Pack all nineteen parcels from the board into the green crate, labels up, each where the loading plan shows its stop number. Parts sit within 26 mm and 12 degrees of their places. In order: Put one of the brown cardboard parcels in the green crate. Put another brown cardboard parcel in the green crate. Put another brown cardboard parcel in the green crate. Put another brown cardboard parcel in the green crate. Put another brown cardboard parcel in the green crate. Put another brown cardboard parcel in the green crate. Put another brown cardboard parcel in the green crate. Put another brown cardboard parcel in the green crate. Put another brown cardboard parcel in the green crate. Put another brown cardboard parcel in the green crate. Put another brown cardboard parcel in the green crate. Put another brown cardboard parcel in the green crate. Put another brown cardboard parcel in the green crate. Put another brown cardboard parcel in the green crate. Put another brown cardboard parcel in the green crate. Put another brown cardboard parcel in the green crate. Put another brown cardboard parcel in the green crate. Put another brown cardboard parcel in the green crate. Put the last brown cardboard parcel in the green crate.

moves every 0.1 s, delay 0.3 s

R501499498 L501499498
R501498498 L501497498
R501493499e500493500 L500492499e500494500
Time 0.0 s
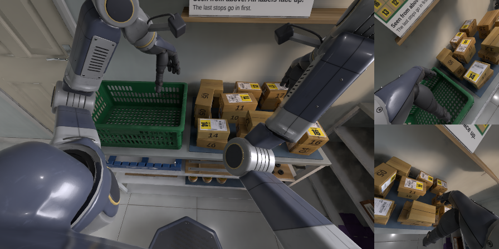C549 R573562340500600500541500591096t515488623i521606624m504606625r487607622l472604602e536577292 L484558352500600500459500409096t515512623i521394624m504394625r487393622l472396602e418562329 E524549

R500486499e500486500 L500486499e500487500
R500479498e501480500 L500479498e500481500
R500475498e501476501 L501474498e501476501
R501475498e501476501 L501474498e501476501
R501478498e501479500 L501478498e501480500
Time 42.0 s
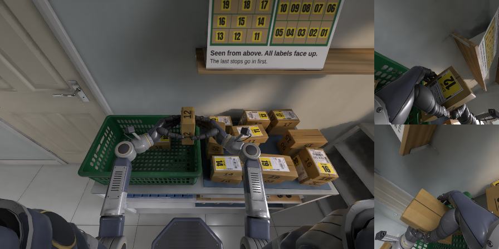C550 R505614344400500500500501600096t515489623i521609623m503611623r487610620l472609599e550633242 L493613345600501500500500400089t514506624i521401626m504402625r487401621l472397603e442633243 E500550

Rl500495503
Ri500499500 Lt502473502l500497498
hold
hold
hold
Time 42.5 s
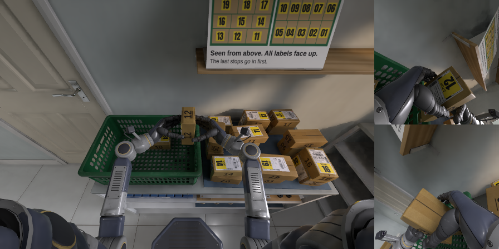C550 R505614344400500500500500600096t515485621i521610623m504610624r488610620l472608600e550633242 L493613345600501500500500400089t514506624i521401626m504402625r487402621l472396602e442633243 E500550

hold
R499498498
hold
hold
hold
R513500499 L489499498
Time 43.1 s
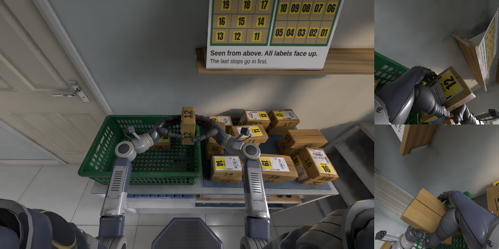C550 R505613344400500500500500600096t515485621i521609623m504610624r488610620l472607600e550633242 L493613345600501500500500400089t515506624i521401626m504402625r487402622l472394601e442633243 E500550

R527500499 L478500498500500502500
R539499498501500497500 L475506497500500508500
R545499495501501493500 L477512495501500514500
R542499492501502488500 L480516493500500517500
R535498490502502484500 L482517492500500519500e494500501
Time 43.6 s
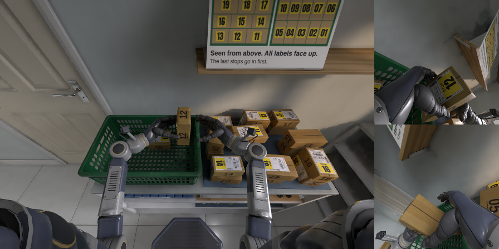C550 R515613344400502500500500600096t515485621i521609623m504610624r488610620l472607600e549633244 L485615345600506500500500400089t515506624i521401626m504402625r487402622l472394601e442633243 E500550

R531497490503501482500 L483517493500501519500e493500501
R530498489503501482500 L482517493500501519500e495500501
R529498489502502482500 L484517493500501519500
R529498489502502481500 L484517493501500519500
R529498489503502481500 L484518493501500519500
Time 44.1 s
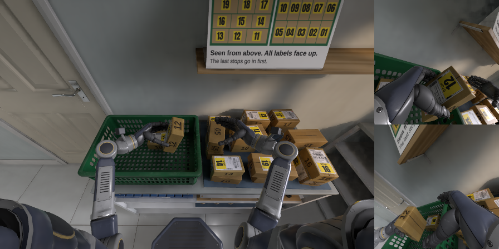C550 R535614339405530504503496600096t515485621i521609623m504610624r488610620l472607600e547633250 L475626341592540500500500400089t515506624i521401626m504402625r487402622l472394601e440633243 E500550

R529498489503502482500 L484518493500500519500
R529498489502502482500 L484518493500500519500
R529498490502502481500 L485517492500500519500
R528499490502501481500 L485518493500500519500
R528499489503501482500 L485518493500500519500
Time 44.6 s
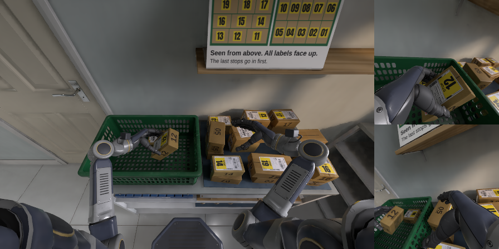C550 R552614334421560511506490599096t515485621i521609623m504610624r488610620l472607600e548632258 L465637338572570500500500400089t515506624i521401626m504402625r487402622l472394601e442633242 E500550

R528499489503502482500 L485518493500501520500
R528499489502502482500 L485518492500501520500
R528499489502502482500e504497510 L485519493500500519500t499474502
R528500489502502481500 L485519493500500519500
R527500489502502481500 L485519493500500519500
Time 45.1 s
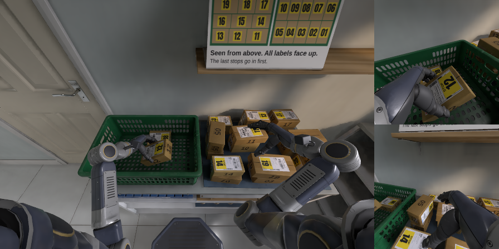C550 R568615329446583516505484599096t515485621i521609623m504610624r488610620l472607600e551630264 L456648335542591500499500400089t516506624i521401626m504402625r487402622l472394601e448633239 E500550

R527500490503502482500 L485519493500500519500
R527500490503502482500 L486518493500500518500e521496490
R527500489502502482500 L488516494500500516500
R526500490502502483500 L493509496500500509500
R522500491502502485500
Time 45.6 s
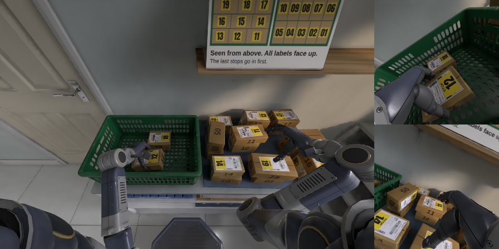C550 R585616324478595522502478597096t515485621i521609623m504610624r488610620l472607600e553630265 L446660331508600500500500400089t516506624i521401626m504402625r487402622l472394601e458631234 E500550

R512500494501501490500
hold
hold
hold
hold
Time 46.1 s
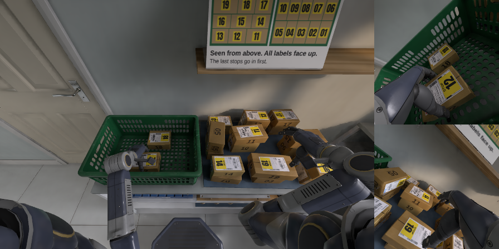C550 R595616321500597525499475597096t515485621i521609623m504610624r488610620l472607600e554631263 L444662331500600500500500400089t516506624i521401626m504402625r487402622l472394601e461631233 E500550

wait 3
L498509499
L498519499501501500500
L499520499
L500515499t498474502m501509500r501506501
L499507499
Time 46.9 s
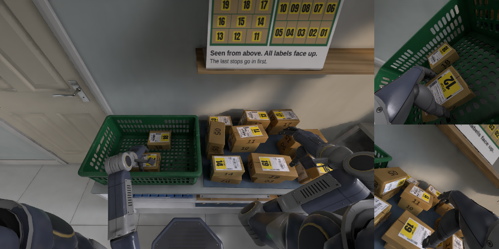C550 R595616321500597525499475597096t515485621i521609623m504610624r488610620l472607600e554631263 L444667331500600500499500400089t516506624i521401626m504402625r487402622l472394601e462630232 E500550

hold
hold
R499500500
L500500499
L500501499
hold
